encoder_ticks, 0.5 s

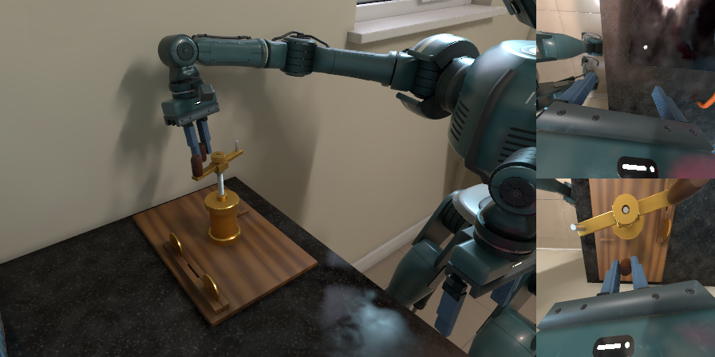R joints 96 41 -85 55 100 -102 -101, 571 -329 206, -8 18 -98, 89 45 1, 19. L joints 119 55 -115 130 -78 79 -17, 339 198 159, 0 0 -100, 100 4 0, 100. Torso joints 377. Base. Camera 733 402 586, -34 -78 -52, -91 40 -1
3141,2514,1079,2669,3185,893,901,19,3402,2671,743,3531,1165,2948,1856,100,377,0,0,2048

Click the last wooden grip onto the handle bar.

3253,2562,1050,2865,3274,800,837,0,3406,2670,746,3531,1169,2951,1855,100,374,0,0,2048
